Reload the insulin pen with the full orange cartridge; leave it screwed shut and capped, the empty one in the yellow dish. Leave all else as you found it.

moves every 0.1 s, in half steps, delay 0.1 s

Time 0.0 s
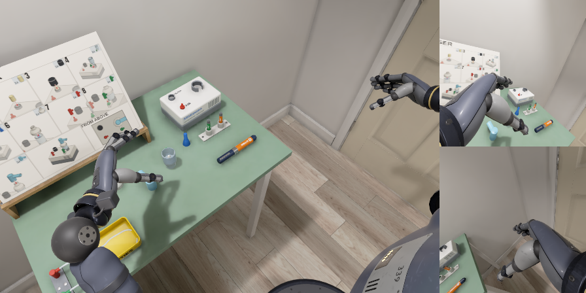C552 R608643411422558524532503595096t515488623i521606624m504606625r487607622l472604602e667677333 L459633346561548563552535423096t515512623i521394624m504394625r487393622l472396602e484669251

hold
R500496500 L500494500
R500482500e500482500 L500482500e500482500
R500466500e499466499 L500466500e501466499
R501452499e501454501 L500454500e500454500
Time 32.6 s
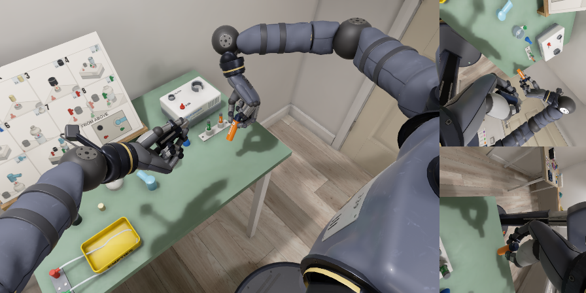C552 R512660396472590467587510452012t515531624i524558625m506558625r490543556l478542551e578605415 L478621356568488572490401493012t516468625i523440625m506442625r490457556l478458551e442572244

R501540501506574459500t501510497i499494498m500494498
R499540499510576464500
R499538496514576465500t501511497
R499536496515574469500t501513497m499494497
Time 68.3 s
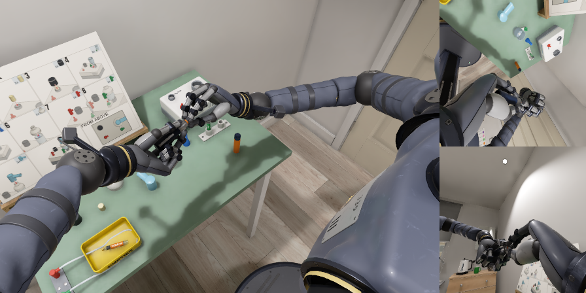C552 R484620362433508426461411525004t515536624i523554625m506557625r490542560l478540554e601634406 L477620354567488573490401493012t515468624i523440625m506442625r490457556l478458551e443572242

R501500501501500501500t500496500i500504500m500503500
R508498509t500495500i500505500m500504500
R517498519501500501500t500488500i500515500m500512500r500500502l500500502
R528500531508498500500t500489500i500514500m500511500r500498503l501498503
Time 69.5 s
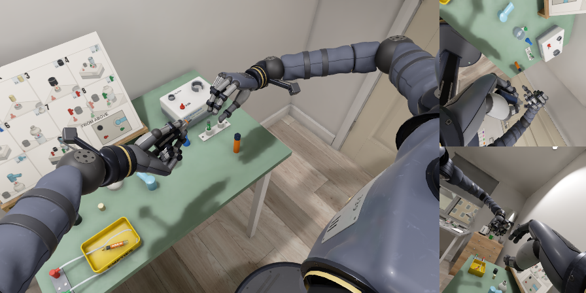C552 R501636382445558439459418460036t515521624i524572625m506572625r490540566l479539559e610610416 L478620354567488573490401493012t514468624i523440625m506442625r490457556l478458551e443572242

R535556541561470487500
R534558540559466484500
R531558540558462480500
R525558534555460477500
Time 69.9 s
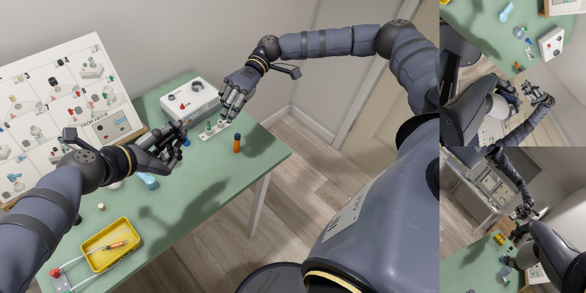C552 R509650392465585460467449421036t515521624i524572625m506572625r490540566l479539559e604603418 L478620354567488573490401493012t514468624i523440625m506442625r490457556l478458551e443572242

R517556522551460475500
R507556510547460474500
R499552501542460472500e414476497
R497540497534468478500
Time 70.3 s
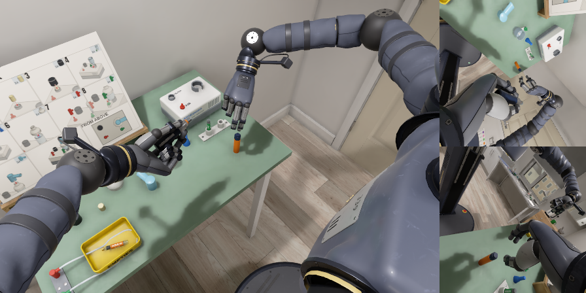C552 R513663397490599487488486402036t515521624i524572625m506572625r490540566l479539559e589598418 L478620354567488573490401493012t514468624i523440625m506442625r490457556l478458551e443572242

R496526496521480484500
R500514497509492492500
hold
hold
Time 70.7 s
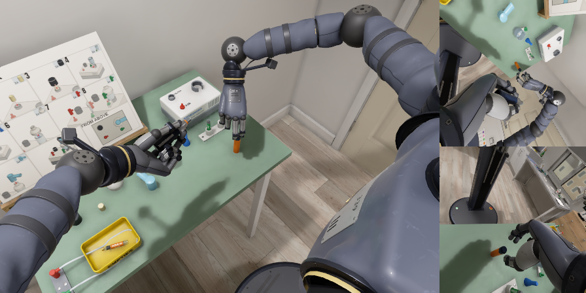C552 R513668397501600500501500400036t515521624i524572625m506572625r490540566l479539559e583597417 L477621354567488573490401493012t514468624i523440625m506442625r490457556l478458551e443572242

hold
hold
R499512499t501501500
R499526499501498501500t501505500i500498500m500498500r500501499l500500499
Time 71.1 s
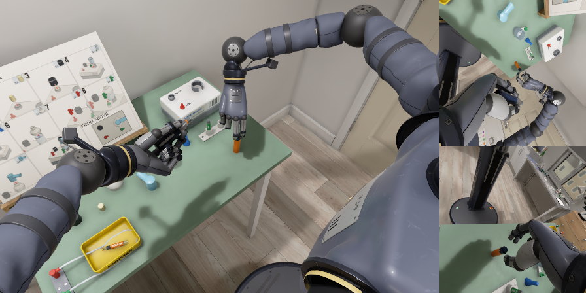C552 R513668397500600500500500400036t515521624i524572625m506572625r490540566l479539559e583597417 L477620354567488573490401493012t514468624i523440625m506442625r490457556l478458551e443572242

R500534497t500501500i501500500m500501500r500500501l500500501
R501538499t500504500i500498500m500498500r500500499l500501500
R500538500t500499500i500499500m500499500r500500501l500500501 Lt502485496
R500532500m500499500
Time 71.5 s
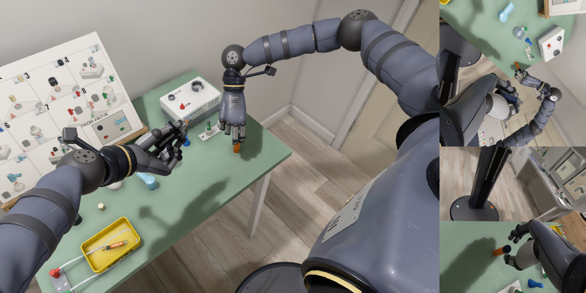C552 R513675397500600500501500400031t515525624i524571625m506571625r490540565l479539559e581601417 L477620354567488573490401493012t514468624i523440625m506442625r490457556l478458551e443572242

R500524500
R500514500i500501500
R500506500
R500502500
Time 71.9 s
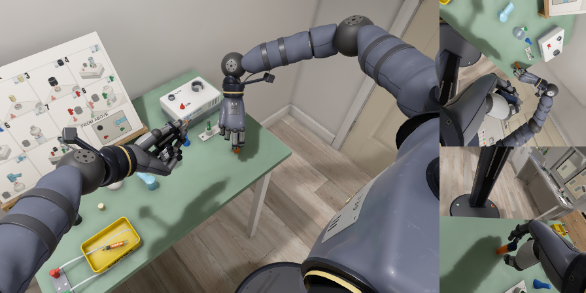C552 R512680397500600500501500400032t515523624i524571625m506570625r490540566l479539560e581603416 L477620354567488573490401493012t515468625i523440625m506442625r490457556l478458551e443572242

hold
hold
R501500499500502500500t500504500i500496500m500496500
R501500499500504500500i500495500
Rt500504500i500495500m500495500
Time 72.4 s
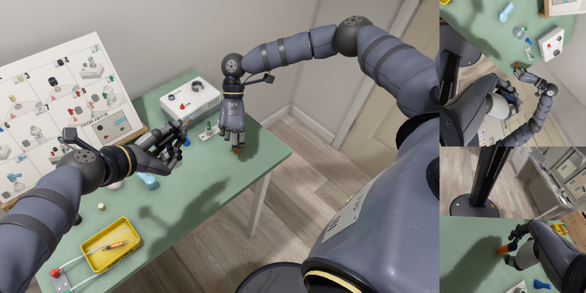C552 R512680397500600500500500400029t515525624i524569625m506568625r490540566l479539560e581603416 L477620354567488573490401493012t515468625i523440625m506442625r490457556l478458551e443572242

R500498500500498500500t500504500i500495500m500495500
Rt500504500i500495500m500495500
Rt500504500i500495500m500495500
Rt500504500i500495500m500495500
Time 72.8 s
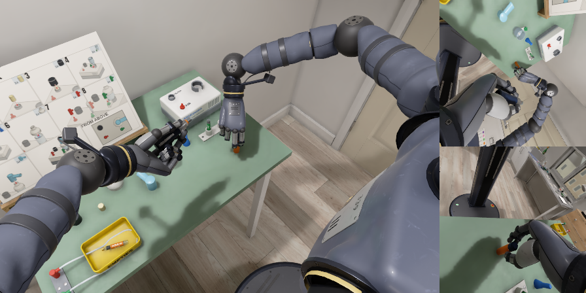C552 R512680397500600500501500400017t515530624i524563625m506562625r490540566l479539560e581603416 L477620354567488573490401493012t515468625i523440625m506442625r490457556l478458551e443572242

Rt500501500i500494500m500495500
Rt500499500i500500499m500495500
Rt500509498i499496499m500498499r500500499l500500499
Rt501519494i498494497m500496497r500500497l501500497
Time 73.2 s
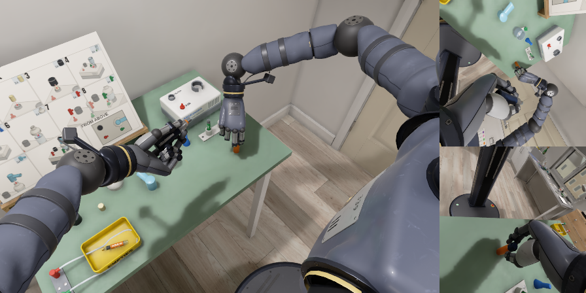C552 R512680397500600500501500400015t515529625i524560625m506557626r490540566l479539560e581603416 L477620354567488573490401493012t515468625i523440625m506442625r490457556l478458551e443572242

Rt502521493i498491497m500494496
Rt502518494r500500497l501501497
Rt502518494i498488496m499491496r500500497l501500497
R500496500499498501500
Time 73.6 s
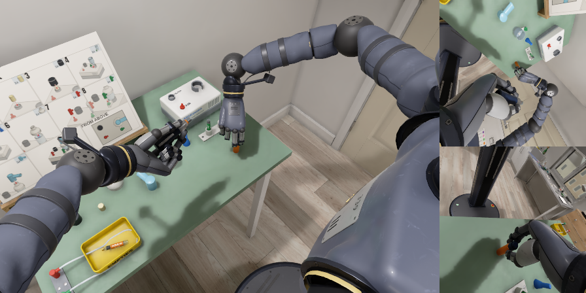C552 R512680397500600500501500400012t515533624i524560625m507559625r490540563l479539556e581603416 L477620354567488573490401493012t515468625i523440625m506442625r490457556l478458551e443572242

R499478499496486504500t502519494m499491496r500500497l500500498
R499458499491472508500l500500498
R497448494488450516500t503520493m500491496r499500497l500500498
R496448493485430525500t503521493i498488496r499501498l500501498
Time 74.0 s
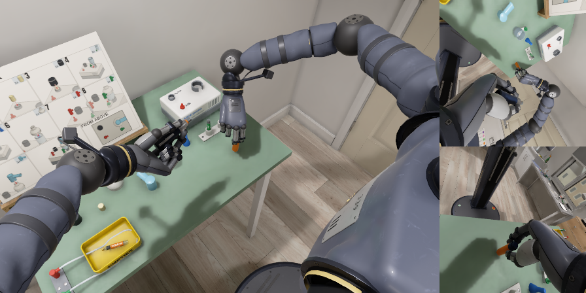C552 R512674396495600495516496401011t515533624i524560625m505558625r491540559l479539554e579601416 L477620354567488573490401493012t515468625i523440625m506442625r490457556l478458551e443572242

R495448494484420530500r500501498
R493448493484420533500
R493450493488422538500r500501499l500501499
R496450493492424542500
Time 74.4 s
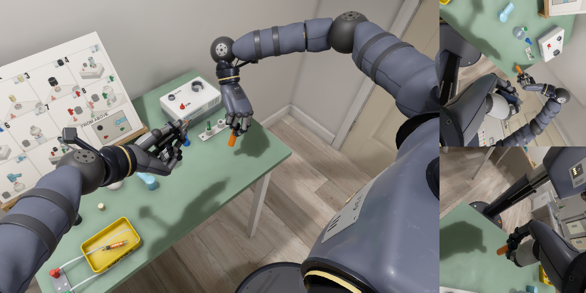C552 R510663394480595477568497427011t515533624i524560626m506558625r490541557l479540552e575599415 L477620354567488573490401493012t515468625i523440625m506442625r490457556l478458551e443572242

R496450493496424547500e510474505
R496450493499426550500r499501499l500501499e517474506
R495450491502430552500e527476508
R495452491504434555500e539482510
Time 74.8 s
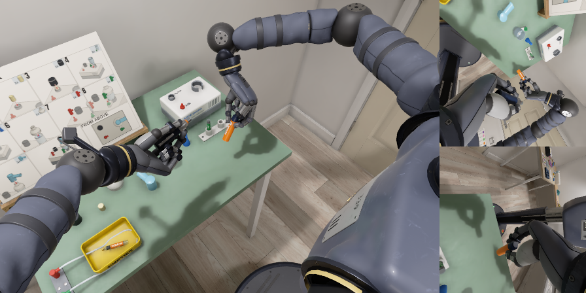C552 R509651392465585460593525473011t515533624i524560626m506558625r490542556l478542551e579594417 L477620354567488573490401493012t515468625i523440625m506442625r490457556l478458551e443572242

R495452491507436558500e553484511
R493450493508438563500e560488510
R493450493511442566500e566492507
R495452491514448569500
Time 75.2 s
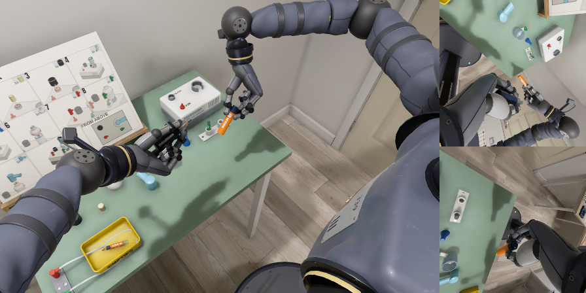C552 R507641390453569445575565517011t515533624i524560626m506558625r490542556l478542551e591591419 L477621354567488573490401493012t515468625i523440625m506442625r490457556l478458551e443572242

R495452491515452570500
R495452491518454573500
R495454491519458575500
R493454490520464576500t503520493i497487495r500501500
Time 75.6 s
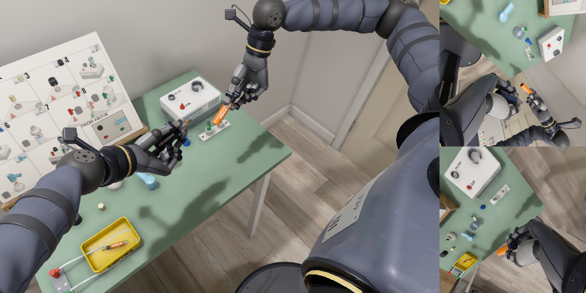C552 R505629387443549433521587545011t515533624i524560626m506558625r490542556l478542551e608593418 L477620354567488573490401493012t515468625i523440625m506442625r490457556l478458551e443572242

R489458485523470579500
R484464479523474582500
R476474473523478582500
R473480470523484576500e530524489
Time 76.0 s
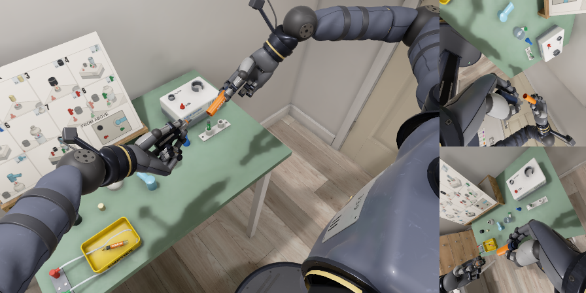C552 R502620383437525426461572557011t515533624i524560626m506558625r490543556l478542551e622598415 L478620354567488573490401493012t515468625i523440625m506442625r490457556l478458551e443572242

R473488470516490556500e507522496
R479496474508496533500e489520499
R485500484e489510502
R495502494500500503500
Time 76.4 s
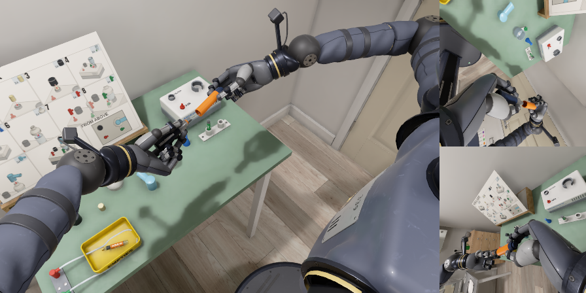C552 R497617377436511424436547561011t515533624i524560626m506558625r490543556l478542551e622602414 L477620354567488573490401493012t515468625i523440625m506442625r490457556l478458551e443572242

hold
R501500501500500500500
hold
hold
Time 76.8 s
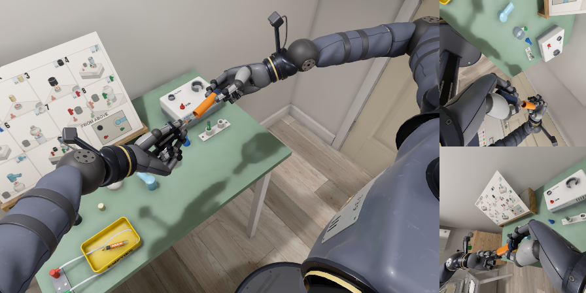C552 R497617377436511424436547561011t515533624i524560626m506558625r490543556l478542551e622602415 L478620354567488573490401493012t515468625i523440625m506442625r490457556l478458551e443572242

R497502494500502500500
R495502488
R491504484501504499500
R488504481
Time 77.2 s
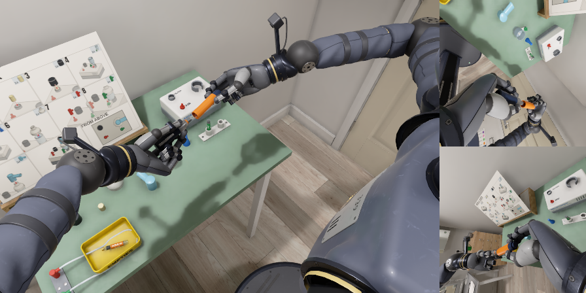C552 R496618376435511425436547561011t515533624i524560626m506558625r490543556l478542551e620603415 L477620354567488573490401493012t515468625i523440625m506442625r490457556l478458551e443572242

R485502481501504501500
R487500482
R488500484
R489502488
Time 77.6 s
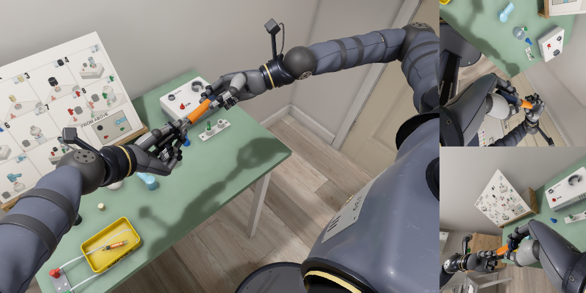C552 R493618372433511426438546563011t515533624i524560626m506558625r490543556l478542551e616607415 L477620354567488573490401493012t515468625i523440625m506442625r490457556l478458551e443572242

R492502491
R496500493
R499500496
hold
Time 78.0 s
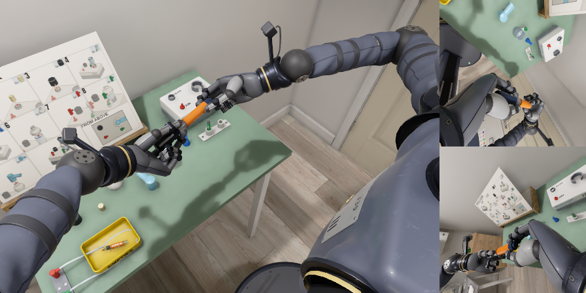C552 R491618370433511426438546564011t515533624i524560625m506558625r490543556l478542551e615608415 L477621354567488573490401493012t515468625i523440625m506442625r490457556l478458551e443572242

hold
R497500497489500488500 L501498501508498509500t501480493i498510496m500509496
R497500497477502475500 L501498501519498521500t501479492e498522480
R499500496466504460500 L501498501531496534500
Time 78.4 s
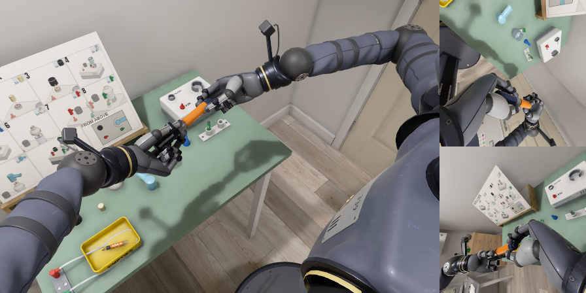C552 R491618371433511426443556560011t515533624i524560625m506558625r490543556l478542551e613606416 L477621354568488573497401487012t515468624i523440625m507442625r490457556l478458551e443574240

R499500496454506447500 L501498501540494544500
R499500499442508434500 L501498501550492558500
R500500497434508425500 L501498501556490565500
R499498496433508420500 L501498501561490567500
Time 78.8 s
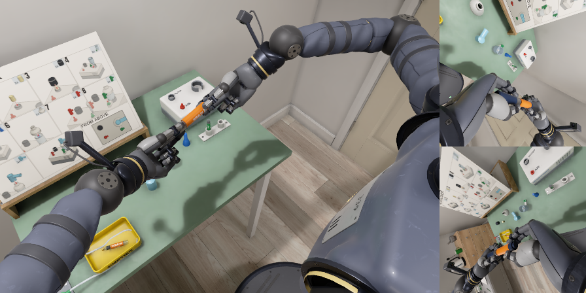C552 R491619371434512426480593532011t515533624i524560625m506558625r490543556l478542551e605601418 L477621354568490573536418456012t515468624i523440625m507442625r490457556l478458551e443579234

R497498497432508419500e432484505 L501498501561492567500
R497500497430508420500 L503498500559492568500
R497498497430510420500 L503498500560490569500
R500498497432510419500 L504496502562490568500
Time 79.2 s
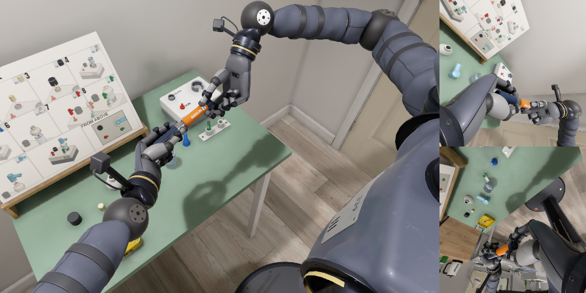C552 R491618370436512424537591482011t515533624i524560625m506558625r490543556l478542551e591600418 L477621354568493573569470434012t515468624i523440625m507442625r490457556l478458551e443592231

R499500499430508420500 L504498502561492567500e499552523
R499502499430508420500 L503498500561492567500
R499502499430510420500 L504500502561492567500
R499500499430510420500 L504500502561492567500e498538545
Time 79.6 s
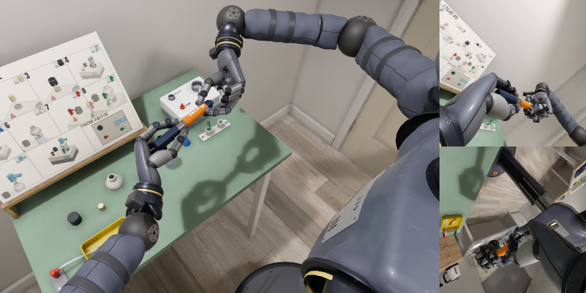C552 R491618370437511423574537444011t514533624i524560625m506558625r490543556l478542551e581605416 L477620355566494574571536440012t515468624i523440625m507442625r490457556l478458551e443603236

R499500499430510420500 L504500502560492569500
R499500499430510420500e492538488 L504500502560490569500
R499502499430510420500 L504500502561492567500
R499502499430510420500 L503500503559492568500e500518554
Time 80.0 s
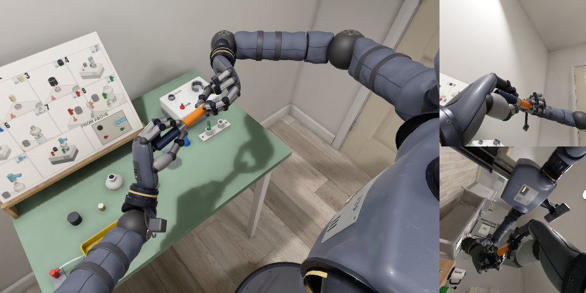C552 R491618370437509423569462439011t515533624i524560625m506558625r490543556l478542551e579613413 L477620354565493576542586472011t515468624i523440625m507442625r490457556l478458551e443609246

R499502499430512420500 L503500503559492568500
R499500499430512420500t505520493i497486495m500492496e548528499 L503498503559492568500
R500500497430512420500 L504500504559492568500
R500500497430512420500 L503500503559492568500e501492548
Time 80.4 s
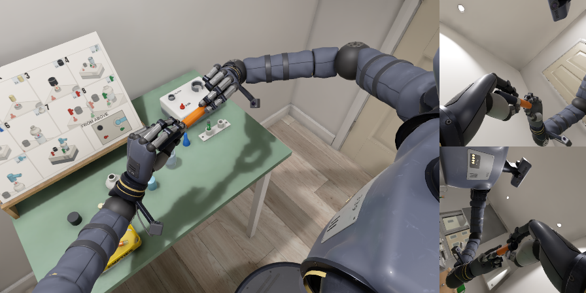C552 R491618370435507424525408469011t515533624i524560626m506558625r490543556l478542551e588619413 L477620354563492577494599515012t515468624i523440625m507442625r490457556l478458551e444611255

R500502497430510420500 L503500503559492568500
R499500499430510420500 L504500504560490569500
R499500499430512420500 L501500504560490569500
R500500497432512419500e568488500 L501498504559490568500e496468520
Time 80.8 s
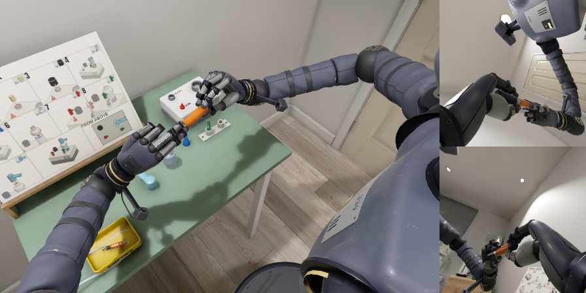C552 R491618370434507425468407519011t516533624i524560626m506558625r490543556l478542551e603620413 L478620354563489577448568552012t515468624i523440625m507442625r490457556l478458551e443608262

R500500497434510422500 L501498504555492566500
R502500496450508442500 L501498504541494552500
R502500496468506462500 L500498506528494534500
R499500499476504471500 L500500506523496525500
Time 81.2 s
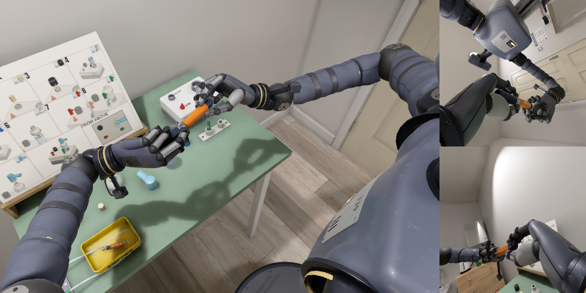C552 R491619370433508426436442551011t516533624i524560626m506558625r490543556l478542551e613619412 L478620354563488576428526564012t515468624i523440625m507442625r490457556l478458551e442603263

R499500499477504472500 L498500504519496524500
R499500499476504473500 L500498503519496524500
R500498497477504475500 L501496504519496524500
R500498497481502476500 L501498504517496519500
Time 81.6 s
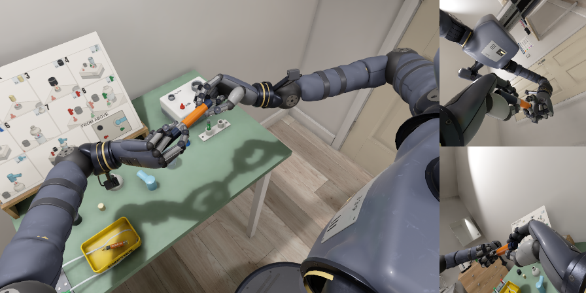C552 R491619370433509426429466561011t516533624i524560626m506558625r490543556l478542551e616622410 L478620354564487576424504565012t515468624i523440625m507442625r490457556l478458551e442600262

R500498494484502479500 L501498504516496518500
R497500497485502481500 L501498504513496518500e497482494
R499502499485502481500 L501498504513496518500
R500502497483502481500t503520493m500492497 L501498504515496516500
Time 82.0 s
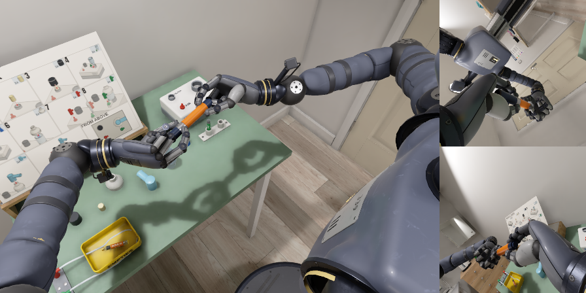C552 R491618370433509426426484565011t516533624i524560626m506558625r490543556l478542551e616613414 L478620354564487576423487563012t515468624i523440625m507442625r490457556l478458551e442598260

R500500497484502479500 L501498504513496515500
R499500499485502481500 L501498504513496515500
R499500499485504481500 L500498506515496516500
R499500499483504478500 L500498506516496521500
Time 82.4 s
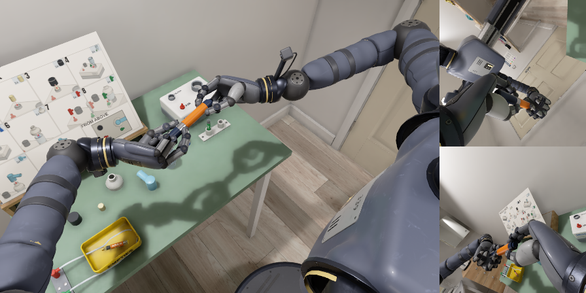C552 R491619370433510426426503567011t515533624i524560626m506558625r490543556l478542551e614602416 L478621354564486575425471559012t515468624i523440625m507442625r490457556l478458551e441597258

R499500499479502474500 L501496504519496524500
R499500496477502472500 L500496503522496524500
R499498496476502471500 L500498503522496524500
R499498496476504471500 L501498504522496524500i499509497m499510495e498482489
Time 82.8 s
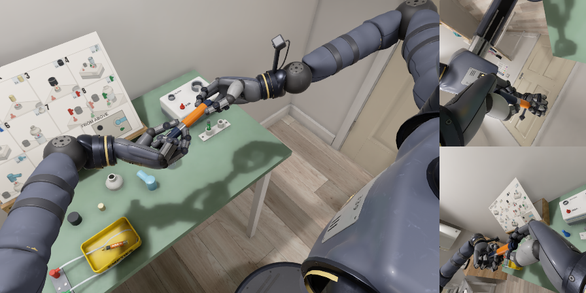C552 R491619370434510426431529566011t515533624i524560626m507558625r490543556l478542551e610587418 L478621354565486575430450552012t515468624i523440625m507441625r490457556l478458551e441595255

R497498497475504469500 L501496504523494525500
R497500497468504462500 L501496504528494534500
R499498499463504453500 L501496504534492540500
R500498500464506454500 L501496504534494537500
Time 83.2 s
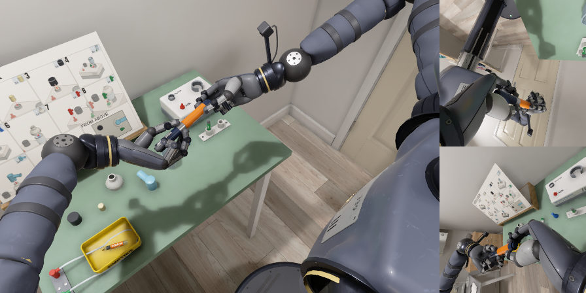C552 R491619370434511426445561557011t515533624i524560626m507558625r490543556l478542551e602562414 L478621355566487574444426537011t515467624i524440625m507441625r490457556l478458551e441592250

R499498499468506459500 L501498504530494533500
R499498501473504468500 L501498504524496527500
R497498500481502476500 L501496504517496519500
R499498499489500485500 L501498504511496512500
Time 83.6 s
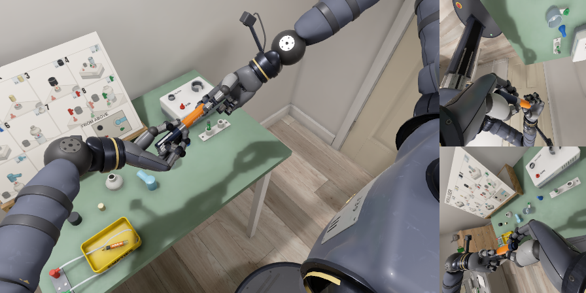C552 R491619370434512426464582545011t513533624i524559625m507559625r490543556l478542551e597551410 L478621355567487573459411521011t516467624i524440625m506442624r490457556l478458551e441591245

hold
R499500499499500499500
R499500499t507520493m499491496
hold
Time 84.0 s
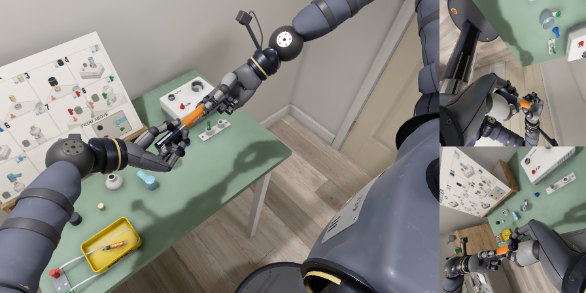C552 R491619370434512426467584543011t513533624i524559625m506559625r490543556l478542551e597550409 L478621355566487574461410519011t517467624i524440625m506442624r490457556l478458551e441591244

hold
Lt498481493
Rt508519494i498488495m500492497
Re501508504 Lt497482494m500509497
Rt508518494m500493497
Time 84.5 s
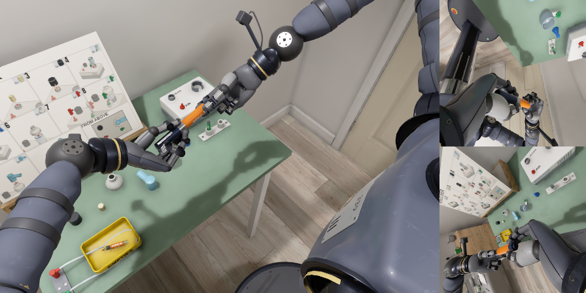C552 R491619370434512426467584543011t513533624i524559625m506558625r490543556l478542551e597551410 L478621355566487574461410519012t517467624i524440625m506442624r490457556l478458551e441591244

Re504512507
Rt508517494i497489496m499493497 Lt497483494i498508497m499507496
Re504516507
hold
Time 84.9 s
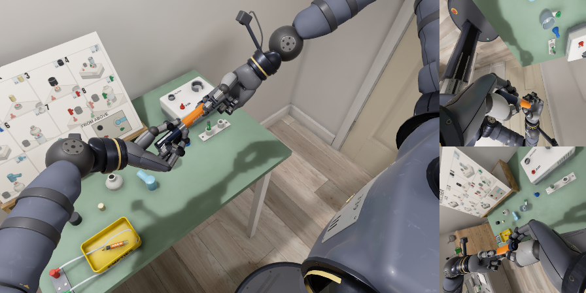C552 R491619370434512425466584543011t514532624i524559625m506558625r490543556l478542551e598553411 L478621355566487574461410519012t517468624i523439625m506442624r490457556l478458551e441591245

Rm500494498e508520509 Lm500507497
Re509526510
Re511528512 Lt496484495i499509498
Re511532512
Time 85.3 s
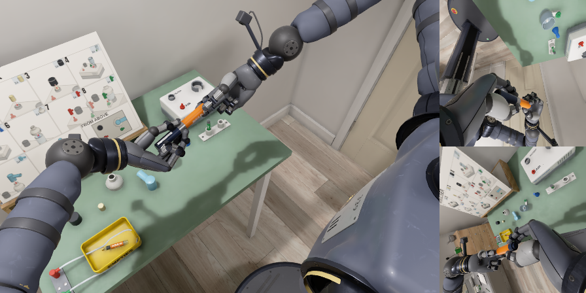C552 R491619370434512426467584543011t514532624i524559625m506558625r490543556l478542551e600558413 L478621355566487574461410519012t516467624i523439625m506442624r490457556l478458551e441591244

Re512538513
Re513546515
Re513552515
Rt508517495e512556513
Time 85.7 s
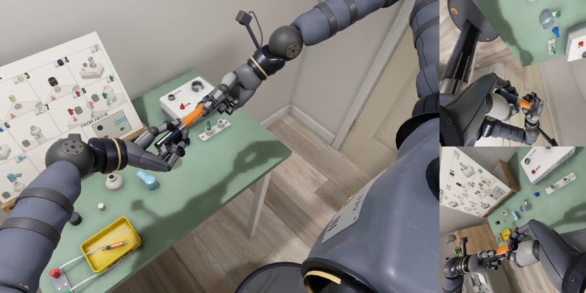C552 R491619370434512426467584543011t514532624i524559625m506558625r490543556l478542551e604567416 L478621355566487574461410519012t516468624i523439626m506442624r490457556l478458551e441591244

Re511558512
Re509560510
Re507556507
Re508556506
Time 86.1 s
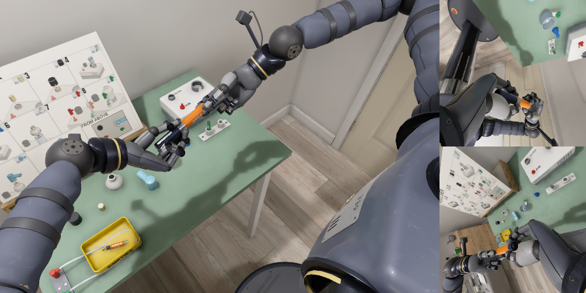C552 R491619370434512426467584543011t515532624i524559625m506558625r490543556l478542551e606579418 L478621355566487574461410519012t516467624i523439626m506442624r490457556l478458551e441591244

Re507558505
Re501558504
Re500554500 Le501498504
Re499552499
